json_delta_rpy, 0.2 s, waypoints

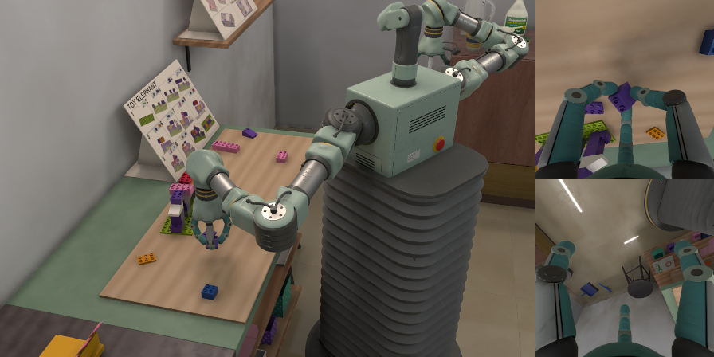R 261 -428 239, 0 0 -100, 37 93 0, 142, tips 0 -82 147, 71 41 147, -71 41 147. L 175 546 61, 0 0 -100, -82 58 0, 25, tips 0 17 143, 21 -8 145, -20 -8 145. Base. Camera -963 1225 1056, 68 -52 -52, -62 -78 -3

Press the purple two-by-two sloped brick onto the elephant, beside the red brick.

{"right": {"position": {"x": 0.5, "y": 0.0, "z": -0.2}, "rotation": {"roll": 0.1, "pitch": 0.0, "yaw": 0.0}}, "left": {"position": {"x": 31.5, "y": -12.4, "z": 27.8}, "rotation": {"roll": 0.4, "pitch": 0.5, "yaw": -20.5}, "grip": 0.07, "thumb": {"thumb_x": 0.0, "thumb_y": -16.5, "thumb_z": -9.3}, "index": {"index_x": -30.5, "index_y": 13.1, "index_z": -19.2}, "middle": {"middle_x": 30.5, "middle_y": 13.1, "middle_z": -19.6}}}
